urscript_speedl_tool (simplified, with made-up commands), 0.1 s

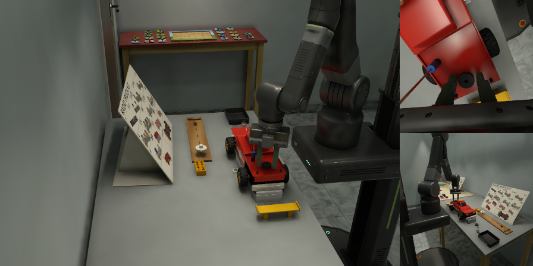R 202 671 1072, 0 100 0, 96 0 -26, 34. Base. Camera 776, 0 47 88, 100 0 0

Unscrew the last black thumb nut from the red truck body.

speedl(in_tool([0.002, -0.007, 0.004, 0.00, 0.00, 0.00]), a=5)
rq_move(205)
set_base([0.000, 0.000, 0.00])
